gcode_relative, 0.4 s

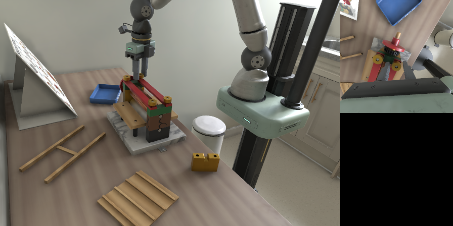R 489 -129 167, 1 0 -100, -89 -46 0, 36. Base. Camera 851 637 506, -48 -72 -50, -86 51 8

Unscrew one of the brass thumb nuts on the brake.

G91 G1 X-0.6 Y0.1 Z-0.1 A0.0 B0.0 C-47.8 S36.0
